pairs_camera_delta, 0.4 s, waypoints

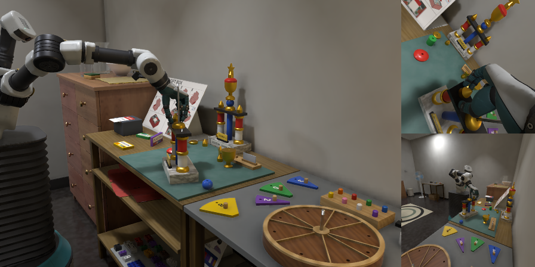R -89 -53 1295, 11 98 16, 68 -19 70, 32, tips 15 23 125, 24 71 126, 6 70 125, -10 40 66, -22 39 59. Base. Camera 1210, 0 -96 -27

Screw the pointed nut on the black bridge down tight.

position x=+0 y=+0 z=+1 rotation rx=+0.1 ry=-1.9 rz=-0.5 grip=-1 thumb thumb_x=+0 thumb_y=+1 thumb_z=+0 index index_x=+0 index_y=+0 index_z=+0 middle middle_x=+0 middle_y=+0 middle_z=+0 ring ring_x=+0 ring_y=+0 ring_z=+0 little little_x=+0 little_y=+0 little_z=+0 | base forward=+0 left=+0 turn_left=+0.0
